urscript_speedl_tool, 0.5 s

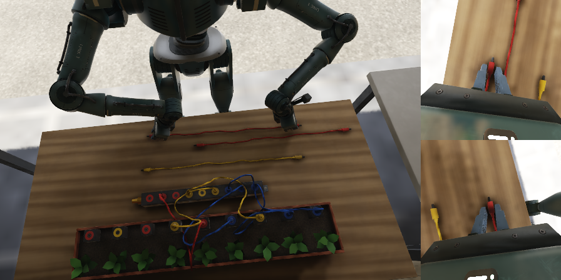R -259 885 413, -51 86 -2, -4 0 100, 19. L 293 884 446, 50 86 4, 7 1 -100, 19. Base. Camera 1729, -4 92 40, 100 4 0

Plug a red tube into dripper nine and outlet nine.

speedl(in_tool([-0.005, 0.000, 0.021, 0.00, 0.00, 0.00]), a=5) # right
rq_move(212) # right
speedl(in_tool([-0.006, 0.000, 0.022, 0.00, 0.00, 0.00]), a=5) # left
rq_move(212) # left
set_base([0.000, 0.000, 0.000])
